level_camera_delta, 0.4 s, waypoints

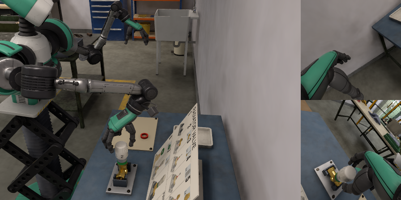R -104 577 722, 0 100 0, -94 0 -35, 55, tips 15 12 124, 24 82 126, 6 82 125, -10 40 66, -21 39 59. L -83 428 1469, 0 100 0, -99 0 11, 96, tips 15 12 123, 21 -106 124, 4 -106 125, -13 -107 122, -28 -104 102. Base. Camera 726, 0 48 88, 100 0 0

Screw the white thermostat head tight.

R500500499499399500499t500500500i500500500m500500500l500500499 L500500500 B500500500
